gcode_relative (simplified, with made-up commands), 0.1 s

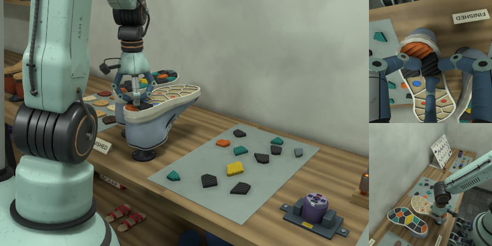R 275 178 169, 0 0 -100, 53 85 0, 30, tips 0 -24 132, 19 11 132, -20 12 132. Base. Camera -301 -620 542, 63 66 -41, 72 -70 0

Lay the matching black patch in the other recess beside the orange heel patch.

G91 G1 X0.0 Y0.0 Z0.0 A0.0 B0.0 C0.0 S35.3
M100 (thumb) 0.0 -1.0 0.0
M100 (index) 0.9 0.5 0.4
